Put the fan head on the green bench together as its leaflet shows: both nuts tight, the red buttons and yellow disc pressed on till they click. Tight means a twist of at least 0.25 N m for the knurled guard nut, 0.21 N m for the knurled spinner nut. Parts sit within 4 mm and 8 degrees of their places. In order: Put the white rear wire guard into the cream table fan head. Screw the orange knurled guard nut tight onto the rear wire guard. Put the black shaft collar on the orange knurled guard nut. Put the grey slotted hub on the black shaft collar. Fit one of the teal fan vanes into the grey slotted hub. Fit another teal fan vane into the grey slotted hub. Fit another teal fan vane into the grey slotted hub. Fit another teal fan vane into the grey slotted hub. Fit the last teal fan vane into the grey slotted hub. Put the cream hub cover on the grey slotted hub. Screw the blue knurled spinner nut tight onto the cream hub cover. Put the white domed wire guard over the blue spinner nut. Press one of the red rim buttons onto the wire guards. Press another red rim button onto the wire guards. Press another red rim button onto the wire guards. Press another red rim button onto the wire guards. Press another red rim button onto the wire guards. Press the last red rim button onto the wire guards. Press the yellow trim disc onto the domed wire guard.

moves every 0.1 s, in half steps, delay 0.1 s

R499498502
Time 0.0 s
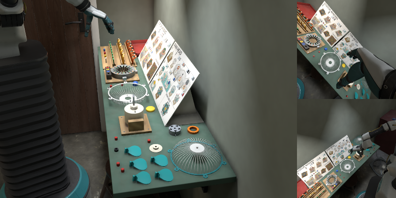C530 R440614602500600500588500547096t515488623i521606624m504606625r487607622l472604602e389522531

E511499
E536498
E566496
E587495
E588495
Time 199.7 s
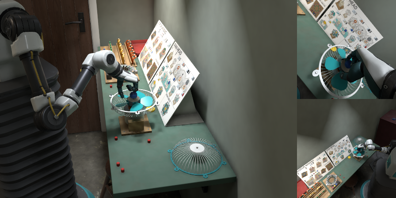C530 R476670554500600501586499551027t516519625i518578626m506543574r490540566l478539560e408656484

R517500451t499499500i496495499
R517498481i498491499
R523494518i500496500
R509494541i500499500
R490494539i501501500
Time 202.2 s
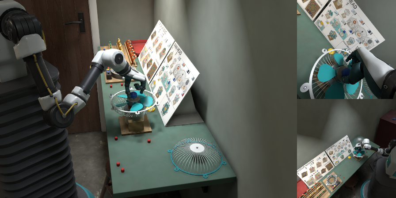C530 R482671560500600501586500550033t510511624i515576625m506543574r490540566l478539560e410661498

R461498455t504504500
R508498451t498500500
R526500455
R520500450
R519498467i499492499
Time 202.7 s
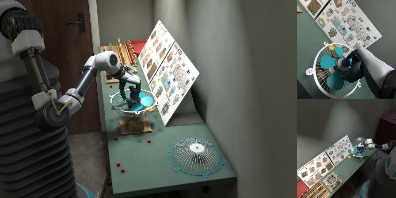C530 R479671550500600500586500550030t516518624i515582626m506543574r490540566l478539560e412649475

R538496503
R558496533i500499500
R528496547
R486496544
R468496543
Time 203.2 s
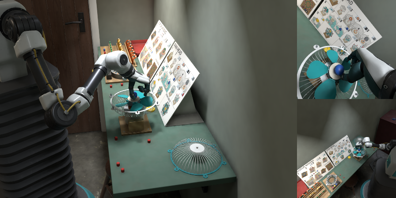C530 R487671553500600500587500550028t510516624i515576625m506543574r490540566l478539560e418651481

R473496547t508503500
R455496524t513507501
R426496490t520511501
R450498459t509507500
R503498453t500501500
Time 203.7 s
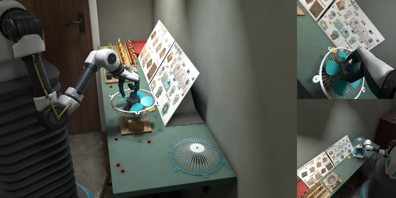C530 R475670557500600500587500550026t517519624i515576625m506543574r490540566l478539560e405662497

R527500453t497498500
R522502449
R513500455
R517494492i499493499
R522490525i500498500
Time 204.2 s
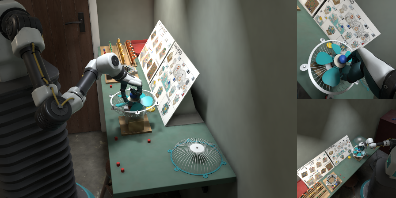C530 R480671546500600500587500550027t515517624i515577625m506543574r490540566l478539560e418638465

R504492541i501500500
R487496536i501501500
R486498518
hold
hold
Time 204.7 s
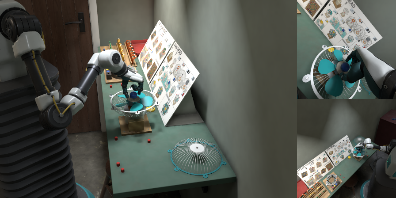C530 R481670554500600500587500550027t515517624i516576625m506543574r490540566l478539560e412655484

hold
hold
hold
R497498501
R498498499
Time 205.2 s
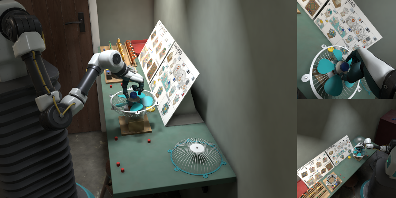C530 R481670554500600500587500550027t515517624i516576625m506543574r490540566l478539560e412655484

hold
hold
Rt500501500
Rt500505500i500496500
hold
Ri499496500
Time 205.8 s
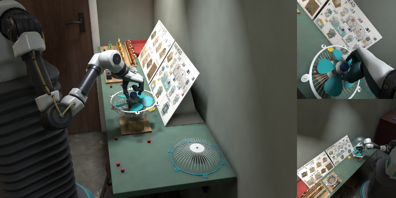C530 R481670553500600500587500550026t515518624i516576625m506543574r490540566l478539560e413654484

R496498498500502500500t499503500i499496500
R496498498500512500500t499503500
R496498500500522500500t500503500i500496500
R497498501500526500500t500503500i500496500
R497496501500526500500t500504500i500496500
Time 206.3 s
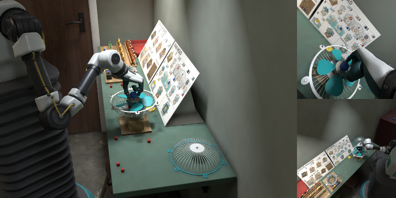C530 R481670553500600500591500542018t515524624i515570625m506543574r490540566l478539560e410658489

R497496501498526499500i500496500
R496498500498526499500t500499500i500495500
R496498500498526499500t502512497i502488497m500501499r500500499l501500499
R498498499500528500500t504525492i504476491m500500497r500500497l501500497
R498498499500526500500t505535486i505467485
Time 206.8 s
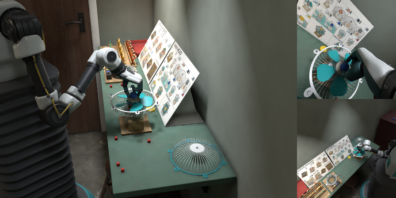C530 R481670553500600500598500519015t514525624i515567626m506543574r490540566l478539560e404664505

R496498498498526499500m500500497r500500497
R496496500498528499500t508535486m500500497r500500497l501500497
R496496500500528500500m500500497
R498498499500526500500t511533486i502468485m500500497r500500497
R498498499498526499500m500500497r500500497l500500498
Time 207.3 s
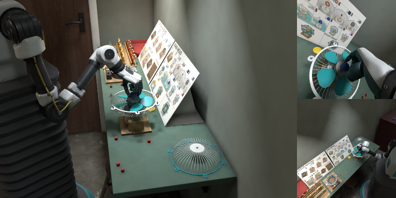C530 R481670554500600500600500494012t509528623i519566625m506543569r490540561l479539555e401666517

R496496498498520499500t514534486m500500497l500500498
R497496501500512500500
R497496501500510500500t514533486i504469486m500501497r500501498l500501498
R497496503500510500500
R497496503500510500500
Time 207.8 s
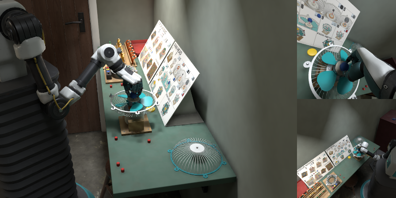C530 R481670553500600500598500478011t509528623i517565625m506544565r490540558l479539553e400666524

R498496504501510498500t515533486i502469486m500501499r499501499l500501499
R498496504501508498500
R498496504502508501500t516533486i502469486r499501499
R498496504502510501500
R498496504500510500500t517534485i503470486r500502499l500501500
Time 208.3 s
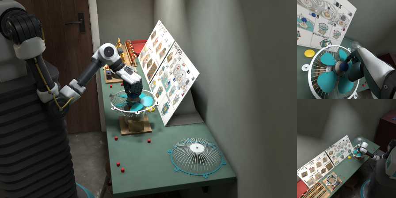C530 R481670553500600500595500470012t509528623i518565625m506545563r490542556l478541551e399666526

R498496504500510500500
R498496504500510500500t518534485i505471487
R498496504501510498500
R498496504501510498500
R497498501500500500500t518534485i506472488
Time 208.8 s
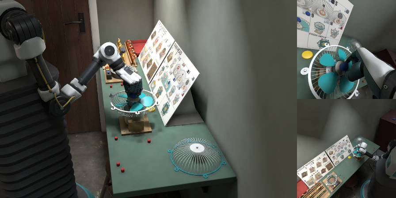C530 R481670553500600500593500462012t511528623i515564625m506545563r490543556l478542551e399666529

hold
hold
hold
hold
R497498501500500500500
hold
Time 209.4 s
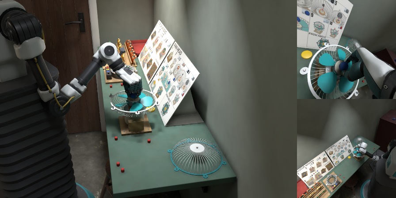C530 R481670552500600499593500463012t513528624i515564625m506545563r490543556l478542551e399666528

hold
hold
hold
R498498504501492498500t509520494i502484495
R499498506501482498500t501502500i500498500
R499498506501484498500t500498500i500502500
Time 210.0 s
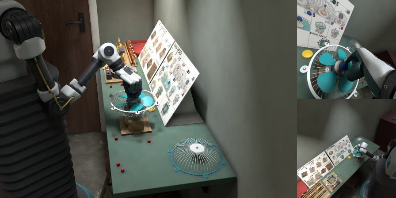C530 R481670552500600499595499468012t514528624i515565625m506545563r490543556l478542551e399666527

R498496504502492501500t500496500i500503500
R497492503502496501500t501491500i500509500m500500502r500499502l500499501
R497486501t502489500i500512500m500499505r500498504l501498503
R497474501t502492500i500508500m500500506r500497505l501498506
R497466501t501498500i500503500m500500506r500499506l500500504
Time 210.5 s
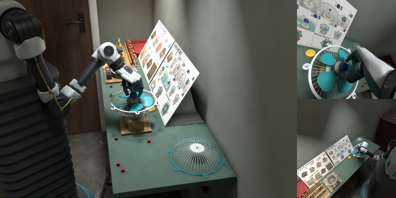C530 R481668553500600500596500474028t514517624i515576625m506544566r490542558l478540553e400666525

R496476498i500499500m500500506l500499503
Rm500499505r500501503l500500502
Rm500499504r500500502
R497498501r500500502l501500502
hold
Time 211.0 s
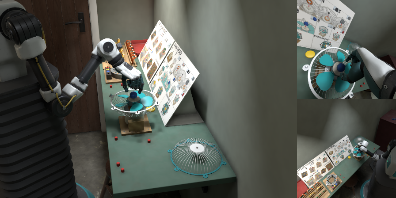C530 R481665553500600500596500474028t515517624i515576625m506543574r490541565l478540558e402666527

Rt500497501i500504501
Rt500488502i500514502
Rt500478501i500523500
Rt500475498i500524497r500499501
Rt500482497l500500501
hold
